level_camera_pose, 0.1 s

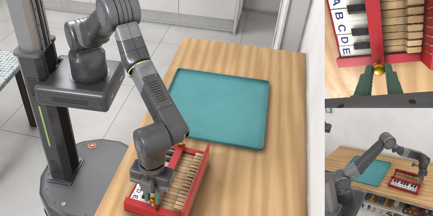R -32 871 670, 0 100 1, 94 0 -34, 20. Base. Camera 965, 0 63 78, 100 1 0
R492718418500600501594500466020 B500500500

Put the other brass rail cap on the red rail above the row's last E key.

R492719418500600501594500466000
